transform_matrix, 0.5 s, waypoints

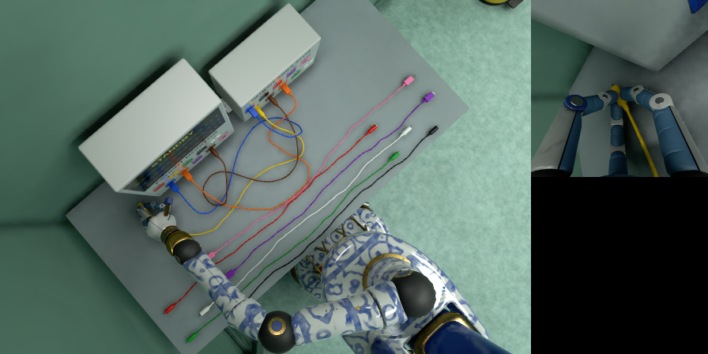R 701 417 13, 79 19 -59, -57 -13 -81, 8, tips 0 -11 145, 12 2 145, -13 2 145. Base. Camera 454 126 1274, 6 -5 -100, -66 -75 0
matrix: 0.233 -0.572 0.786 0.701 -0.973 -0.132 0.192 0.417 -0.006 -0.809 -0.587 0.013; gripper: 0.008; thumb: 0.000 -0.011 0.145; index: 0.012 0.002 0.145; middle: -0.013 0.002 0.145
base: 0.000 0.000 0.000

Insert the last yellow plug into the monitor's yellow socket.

matrix: 0.233 -0.573 0.786 0.700 -0.973 -0.132 0.192 0.417 -0.006 -0.809 -0.588 0.035; gripper: 0.000; thumb: 0.000 -0.007 0.143; index: 0.001 0.001 0.140; middle: -0.002 0.001 0.141
